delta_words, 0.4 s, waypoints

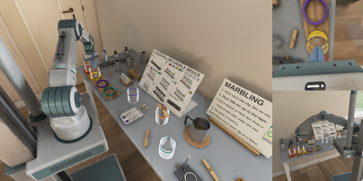R -357 666 1083, 1 100 0, -81 1 -58, 1. Base. Camera 784, -2 65 76, 100 2 0

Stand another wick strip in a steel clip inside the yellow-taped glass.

R down 3 tipaway 0 open 15 B500500500
